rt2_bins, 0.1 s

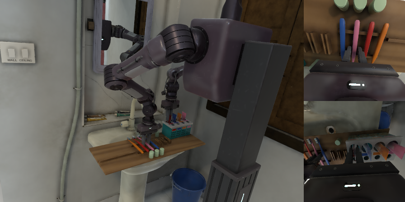R 442 -137 124, -3 -1 -100, -3 -100 1, 9. L 383 68 26, 0 0 -100, 2 100 0, 20. Base. Camera -432 693 623, 75 -58 -31, -58 -81 11

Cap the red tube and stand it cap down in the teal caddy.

0 128 128 128 128 128 128 208 128 128 128 128 128 128 249 128 128 128
